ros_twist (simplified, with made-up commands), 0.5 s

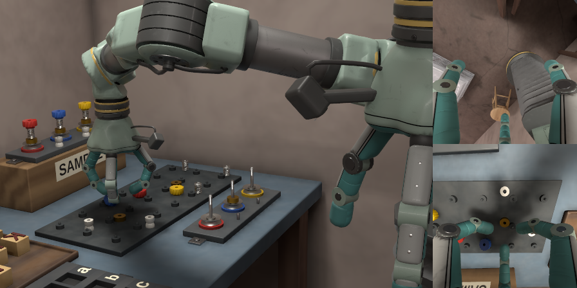R 327 -643 55, 0 0 -100, 99 -10 0, 42, tips 0 -29 132, 25 14 132, -25 14 132. L 444 86 259, 0 0 -100, 0 -100 0, 142, tips 0 82 147, 71 -41 147, -71 -41 147. Base. Camera 826 362 468, -56 -78 -28, -81 59 -2

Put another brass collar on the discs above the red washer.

right_twist: {linear: {x: 0.000, y: -0.001, z: -0.034}, angular: {x: 0.00, y: 0.00, z: 0.00}}
right_gripper: {position: 0.031}
right_thumb: {thumb_x: 0.000, thumb_y: 0.012, thumb_z: 0.000}
right_index: {index_x: -0.009, index_y: -0.003, index_z: 0.000}
right_middle: {middle_x: 0.007, middle_y: -0.003, middle_z: 0.000}
left_twist: {linear: {x: 0.000, y: 0.000, z: 0.000}, angular: {x: 0.00, y: 0.00, z: 0.00}}
left_gripper: {position: 0.142}
left_thumb: {thumb_x: 0.000, thumb_y: 0.000, thumb_z: 0.000}
left_index: {index_x: 0.000, index_y: 0.000, index_z: 0.000}
left_middle: {middle_x: 0.000, middle_y: 0.000, middle_z: 0.000}
cmd_vel: {linear: {x: 0.000, y: 0.000}, angular: {z: 0.000}}
